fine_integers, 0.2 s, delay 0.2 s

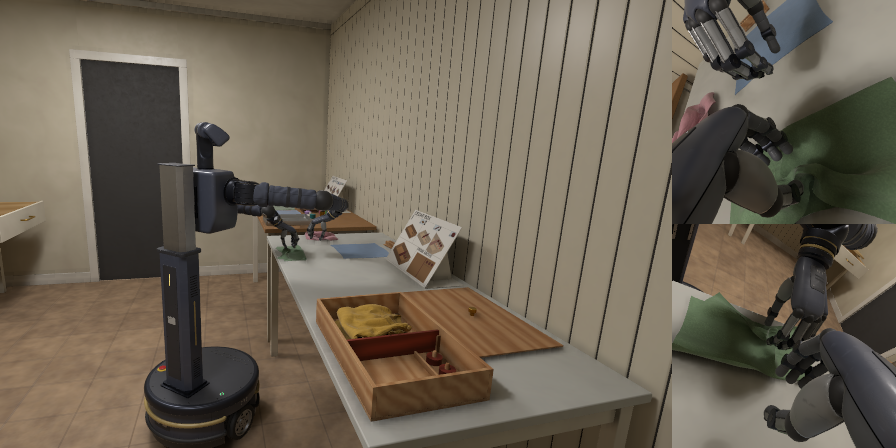R 507 -320 92, -5 13 -99, -34 93 14, 34, tips 15 23 124, 21 71 125, 4 71 126, -12 72 121, -28 74 109. L 438 -201 41, 4 -4 -100, -77 63 -5, 30, tips 15 -24 124, 21 -70 125, 4 -70 125, -13 -69 122, -27 -71 110. Base. Camera -1277 -1357 605, 87 45 -21, 46 -88 4
50694,-32036,9242,5353,-30612,-2090,3368,1494,2266,12436,2093,7134,12506,432,7135,12563,-1235,7181,12140,-2778,7394,10929,43835,-20073,4103,-13382,28186,-779,3036,1498,-2422,12410,2089,-6953,12545,397,-6963,12506,-1297,-6940,12163,-2716,-7149,10952,0,0,0

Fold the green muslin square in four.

50692,-32027,9245,5355,-30612,-2086,3380,1511,2276,12438,2090,7141,12504,433,7143,12560,-1232,7188,12136,-2799,7344,10887,44647,-17029,7747,-12343,28653,-715,3018,1493,-2406,12418,2093,-6985,12555,393,-6970,12503,-1294,-6947,12160,-2708,-7157,10949,-1,0,1
